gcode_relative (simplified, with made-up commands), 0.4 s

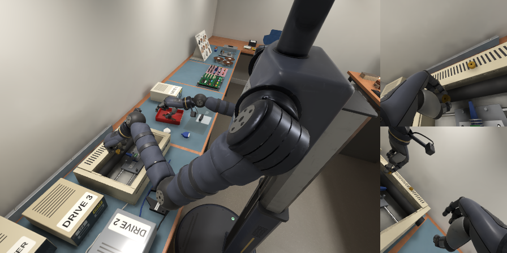R 502 -229 180, 56 10 -82, 77 31 56, 32, tips 15 15 124, 15 79 125, 6 43 74, -10 41 66, -21 39 59. L 578 64 132, 0 0 -100, -94 -35 0, 7, tips 15 -30 124, 16 -59 126, 7 -44 65, -9 -41 58, -21 -40 53. Base. Camera 130 491 764, 21 -74 -63, -93 -35 10

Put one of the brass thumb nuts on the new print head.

T1 G91 G1 X0.0 Y0.0 Z0.0 A0.0 B0.0 C0.0 S32.0
T2 G91 G1 X-47.1 Y-1.7 Z-38.2 A0.0 B0.0 C0.0 S0.0
T2 M100 (middle) 0.1 -1.1 -1.4
T2 M100 (little) -0.5 -0.9 -0.7
